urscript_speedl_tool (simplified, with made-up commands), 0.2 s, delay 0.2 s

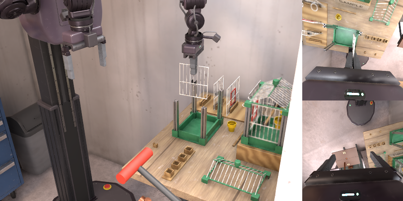R -208 385 957, 0 100 0, 67 0 74, 110. L 146 545 1277, 0 100 0, -43 0 -90, 2. Base. Camera 863, -2 47 88, 100 4 0

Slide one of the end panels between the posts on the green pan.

right: speedl(in_tool([0.002, 0.000, -0.001, 0.00, 0.00, 0.00]), a=5)
right: rq_move(0)
left: speedl(in_tool([-0.003, 0.028, 0.020, -0.01, 0.03, 0.12]), a=5)
left: rq_move(255)
set_base([0.000, 0.000, 0.00])
